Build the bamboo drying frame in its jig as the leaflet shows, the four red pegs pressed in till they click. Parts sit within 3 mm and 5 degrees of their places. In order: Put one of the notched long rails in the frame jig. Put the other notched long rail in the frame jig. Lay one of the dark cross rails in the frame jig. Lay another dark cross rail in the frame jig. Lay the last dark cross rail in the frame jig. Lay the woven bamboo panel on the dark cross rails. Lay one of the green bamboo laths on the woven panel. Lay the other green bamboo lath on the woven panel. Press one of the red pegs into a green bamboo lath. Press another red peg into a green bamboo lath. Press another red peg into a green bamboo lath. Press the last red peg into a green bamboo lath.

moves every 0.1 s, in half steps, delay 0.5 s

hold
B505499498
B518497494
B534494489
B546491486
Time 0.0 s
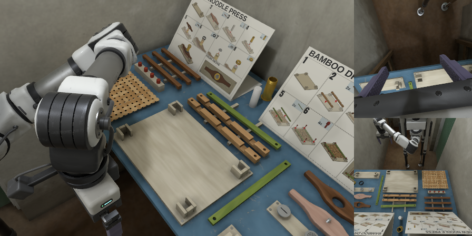C545 R468624307500600500435500576110e464592393

B549491485
B541492487
B526495492
hold
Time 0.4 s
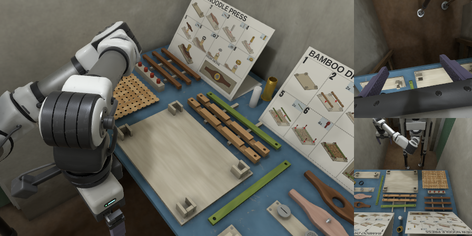C545 R471623307500600501436500576110e467592394

hold
hold
hold
hold
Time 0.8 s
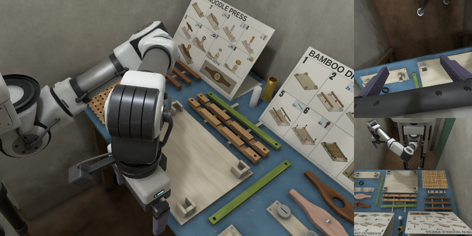C545 R488624312500600500438500579110e486592398

hold
hold
R505504510500496500493
R513512525500490500487
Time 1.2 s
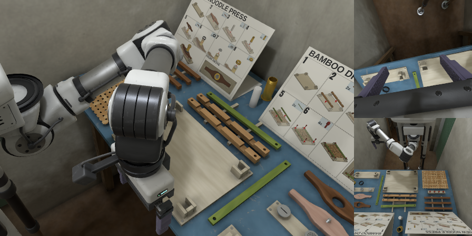C545 R488623312500600501439500579110e489592399

R525522547500480500500
R535530563500472500490
R545536579500466500500
R548540588500462500493
R549540591500460500500e441512576
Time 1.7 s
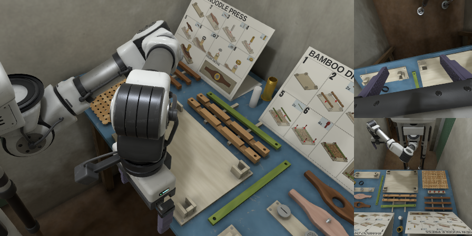C545 R488624313500600501438500578110e489592399

R549540591500460500494e431496570
R549540591501460498500e435498560
R550542592501460498493
R551542590500460500500
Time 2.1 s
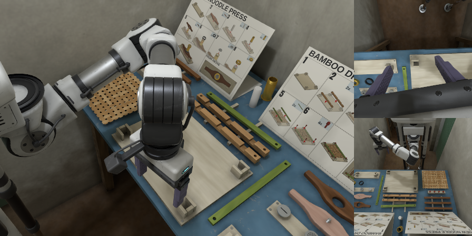C545 R496630327500600500423500564084e484597411

R550542589500460500494
R550540589500460500500
R550540592500460500493
R550542592500460500500
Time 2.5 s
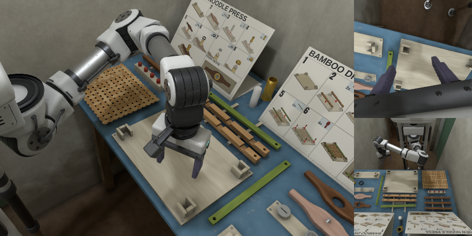C545 R506639345500600500408500540071e471599425

R549542591501462498493
R550542589501462498500
R551540590501460498494
R550540592500460500500
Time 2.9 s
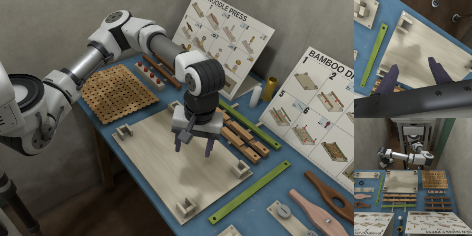C545 R516647364499600500401499512058e462604434

R550542592500460500493
R551542590500460500500
R550542589503462499500
R547538582501464498500
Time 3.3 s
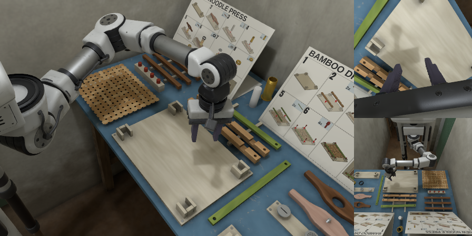C545 R525655380500600500401500489050e456609439

R541534574501468498500
R532524554500476500500
R522516536500484500500
R511508516
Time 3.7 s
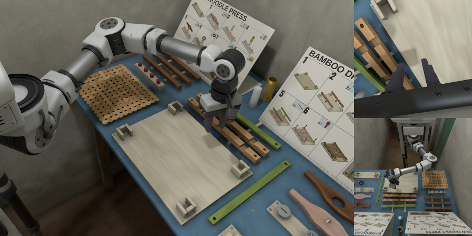C545 R536664401499600500409499458037e455613441

R504502505501498498500
hold
hold
R500500500
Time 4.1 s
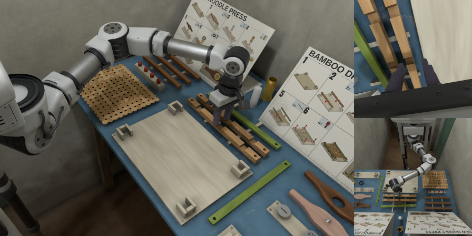C545 R543671415499600500420499441037e456616440

R500504500
R500508500
R500518500502500501500
R501528503
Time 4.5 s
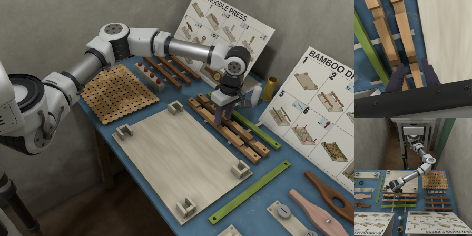C545 R544671416500600500421500439037e457617440

R502536501
R502538501
R500532500
R500522500
R499514502
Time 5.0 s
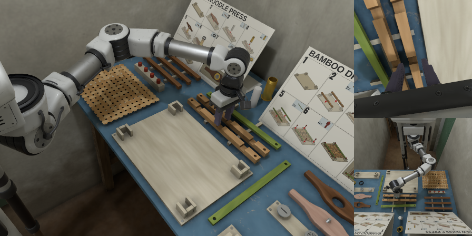C545 R544673416500600501421500439037e457617440

hold
hold
hold
R500498500500498500463
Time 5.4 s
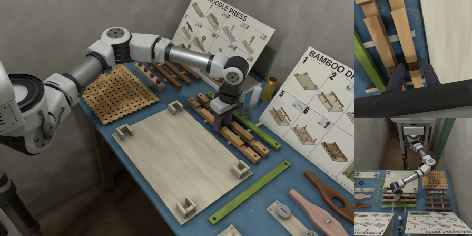C545 R544680416499600501421500439037e457621440

hold
hold
hold
hold
hold
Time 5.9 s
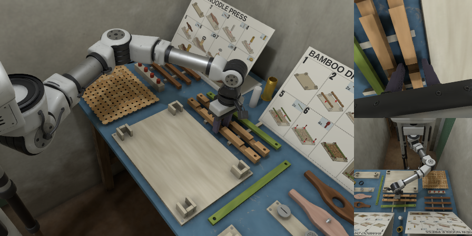C545 R544682417499600501421500439037e457622440

hold
hold
R500492500
R498480499
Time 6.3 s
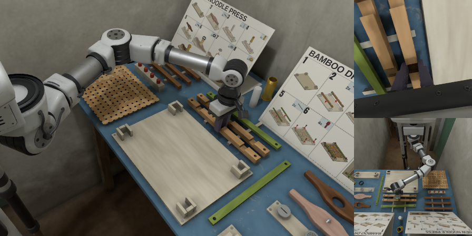C545 R544682417499600501421500438022e457621440

R495460497502500501500
R487444491503500502500
R469436478505500503500
R451442466508500505500
R441464459509500508500e481472504
R441488459507502507500e482486505
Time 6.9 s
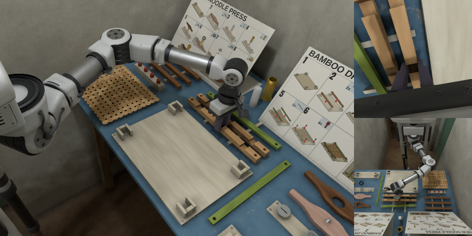C545 R544680417499600501421500438021e457621440

R457506470506502506500e487498506
R475512484
R490510494
hold
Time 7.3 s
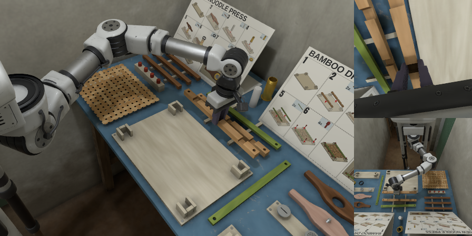C545 R539669413497600505421501438021e455613441

hold
hold
hold
R500504500500498500500
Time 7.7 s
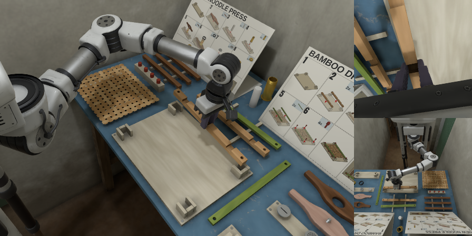C545 R530668406494599509421501439021e452612441

R501508498
R501512498
R500510500
R500510500
R500510500
R501512498
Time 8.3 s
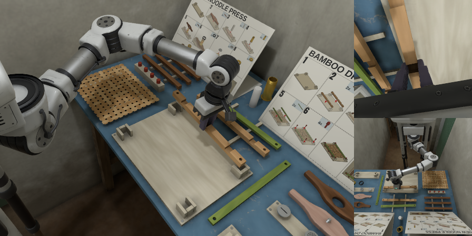C545 R529669406493599509421500439021e452612442

R500512500
R500510500
R500510500
R500512500
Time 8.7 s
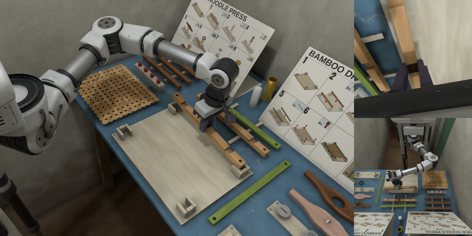C545 R529671406493599509421500438021e452613442

R500512500
R501512498
R501510498
R501510498
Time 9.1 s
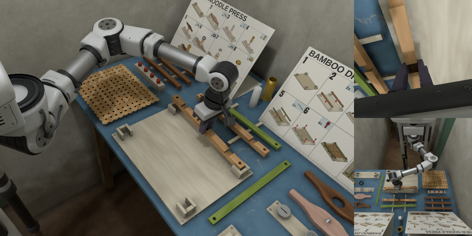C545 R529674406493599509421500438021e452614442

R501508498
R502508497
R505506496498500499500
R504508498497500498500
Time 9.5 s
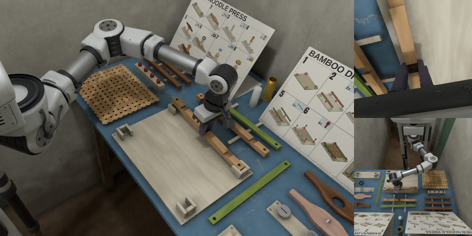C545 R530676406493599509421500438021e452615442

R501510498495500497500
R501512498493500496500
R500512500493500496500
R500512500496500495500
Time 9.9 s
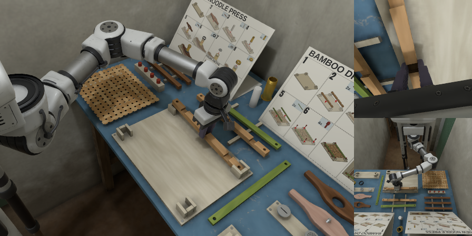C545 R530678406493599509421500438021e453616442

R500510500496500495500
R500510500495500497500
hold
hold
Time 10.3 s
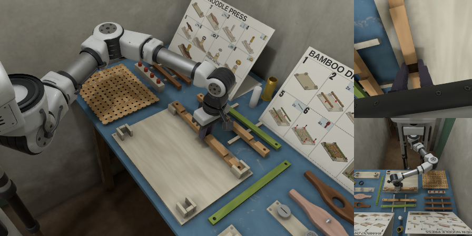C545 R530680406496600505421500439021e451619443

R500502500
hold
hold
R500502500500500500515
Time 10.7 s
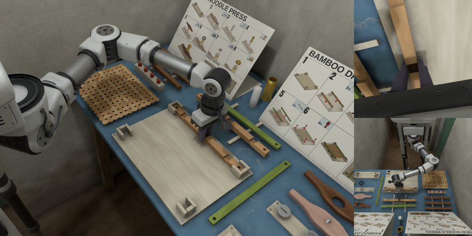C545 R530682406499600502421500439021e449621444

hold
hold
hold
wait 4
R500494500
